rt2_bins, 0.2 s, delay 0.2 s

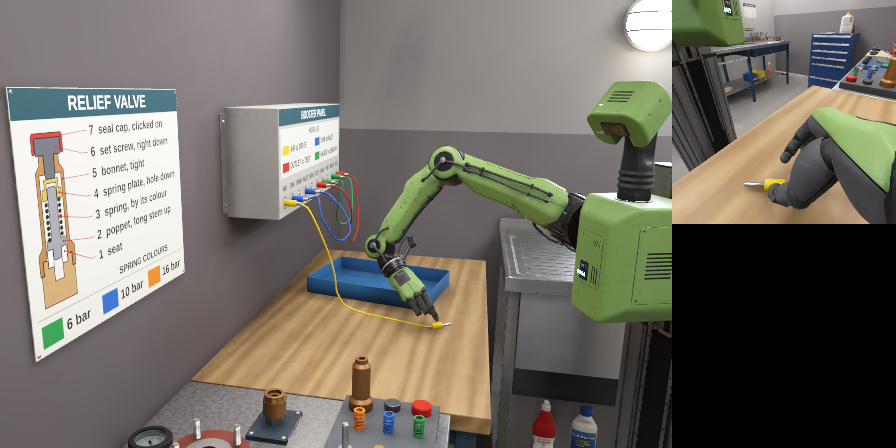R 350 -322 44, -56 8 -82, 5 100 6, 17, tips 15 25 124, 15 70 126, 6 44 74, -10 40 66. Base. Camera 801 1068 599, -14 -97 -22, -99 14 1

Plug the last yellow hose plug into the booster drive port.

0 127 128 119 125 128 128 209 128 128 128 128 128 128 128 128 128 128 128 128 128 128 128
